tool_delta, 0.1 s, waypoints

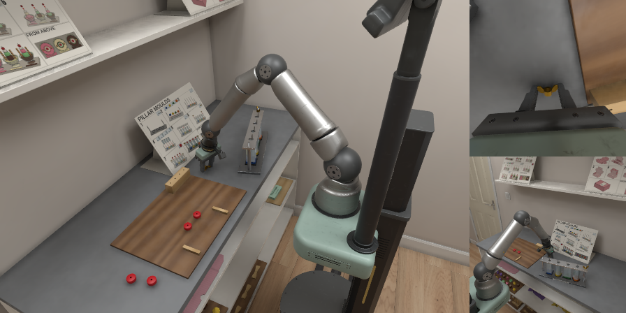R -168 835 1139, -19 97 18, -69 0 -72, 41. Camera 1671, -3 57 82, 100 5 0

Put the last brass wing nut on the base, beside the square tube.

R492497459511505487490
